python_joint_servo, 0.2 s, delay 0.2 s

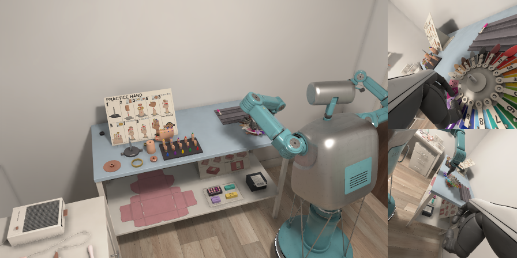R joints -15 83 65 121 119 -87 -24, 398 -357 166, 0 0 -100, 55 84 0, 8, tips 18 31 106, 18 64 108, 7 43 74. L joints 137 17 -118 110 94 -97 148, 511 148 57, -4 2 -100, -43 -90 0, 4, tips 18 -32 106, 19 -58 108, 7 -44 69. Torso joints 135. Base. Camera -767 1185 1221, 74 -35 -58, -44 -90 -2
right.servo_j([-0.265, 1.451, 1.135, 2.112, 2.072, -1.514, -0.418])
right.gripper.move(0.008)
right.move_thumb(0.018, 0.031, 0.106)
right.move_index(0.018, 0.064, 0.108)
right.move_middle(0.007, 0.043, 0.074)
left.servo_j([2.390, 0.300, -2.066, 1.924, 1.632, -1.688, 2.576])
left.gripper.move(0.004)
left.move_thumb(0.018, -0.032, 0.106)
left.move_index(0.019, -0.058, 0.108)
left.move_middle(0.007, -0.044, 0.069)
torso.move(0.135)
base.move(0.000, 0.000, 0.000)

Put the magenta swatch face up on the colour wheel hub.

right.servo_j([-0.263, 1.451, 1.137, 2.112, 2.074, -1.516, -0.417])
right.gripper.move(0.007)
left.servo_j([2.429, 0.304, -2.056, 1.917, 1.664, -1.700, 2.550])
left.gripper.move(0.008)
left.move_thumb(0.018, -0.031, 0.106)
left.move_index(0.018, -0.063, 0.108)
left.move_middle(0.007, -0.044, 0.073)
